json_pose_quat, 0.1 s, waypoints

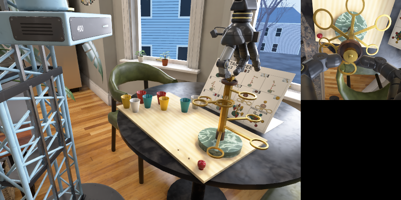R 657 130 311, 0 0 -100, 70 71 0, 35, tips 0 -30 158, 30 122 159, 0 28 160, -30 124 158. Base. Camera 452 -563 513, -11 91 -41, 99 12 -1
{"arm": {"position": [0.657, 0.130, 0.311], "rotation": [0.002, 0.378, 0.926, -0.002], "gripper": 0.035, "thumb": [0.000, -0.030, 0.158], "index": [0.030, 0.122, 0.159], "middle": [0.000, 0.028, 0.160], "ring": [-0.030, 0.124, 0.158]}, "base": [0.000, 0.000, 0.000]}

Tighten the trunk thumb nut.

{"arm": {"position": [0.657, 0.130, 0.309], "rotation": [-0.002, 0.059, 0.998, -0.004], "gripper": 0.034, "index": [0.030, 0.125, 0.156]}}
